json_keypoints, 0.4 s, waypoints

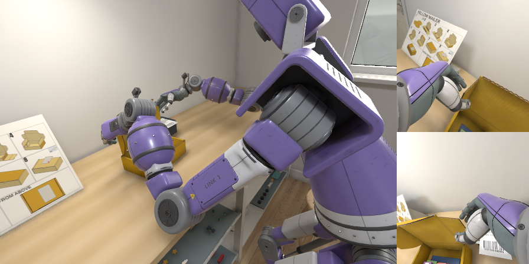R 675 -159 169, 3 86 -51, 99 -10 -11, 34, tips 15 22 124, 21 71 125, 4 72 125, -12 72 122. L 642 117 178, 45 -56 -69, -73 -68 8, 29, tips 15 -25 124, 21 -69 126, 4 -69 125, -12 -70 122. Base. Camera 55 566 516, 44 -77 -45, -88 -48 -4
{"right": {"points": [671.7, -261.9, 230.0, 648.2, -156.2, 171.6, 701.7, -161.4, 165.6], "thumb": [14.7, 22.5, 124.2], "index": [21.2, 71.4, 125.2], "middle": [3.9, 71.6, 124.9], "ring": [-12.4, 72.3, 121.9]}, "left": {"points": [588.3, 184.7, 261.4, 624.2, 100.2, 180.4, 660.2, 133.8, 176.3], "thumb": [14.7, -24.7, 124.3], "index": [21.1, -69.1, 125.5], "middle": [4.4, -69.2, 125.1], "ring": [-12.4, -69.6, 121.9]}, "base": [0.0, 0.0, 0.000]}

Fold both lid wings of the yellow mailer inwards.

{"right": {"points": [672.6, -248.9, 222.3, 648.9, -143.2, 164.0, 702.4, -148.4, 158.0], "thumb": [14.8, 22.5, 124.2], "index": [21.0, 71.9, 125.0], "middle": [3.9, 71.9, 124.8], "ring": [-12.5, 72.0, 122.0]}, "left": {"points": [593.9, 177.3, 251.8, 630.2, 92.9, 170.8, 665.9, 126.4, 166.8], "thumb": [14.8, -24.7, 124.3], "ring": [-12.4, -70.3, 121.8]}, "base": [0.1, 0.1, 0.000]}
